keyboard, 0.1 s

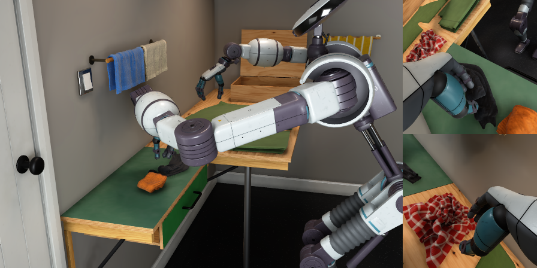R 42 510 2197, 1 100 0, -99 1 -16, 60, tips 21 17 153, 30 98 154, 6 98 154. L -167 624 1670, -14 98 -16, -64 -22 -74, 34, tips 21 -31 153, 30 -85 155, 6 -85 155. Base. Camera 1491, -1 31 95, 100 2 0

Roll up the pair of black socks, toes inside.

R> x1 L> a7 f8 s7 i2 l2
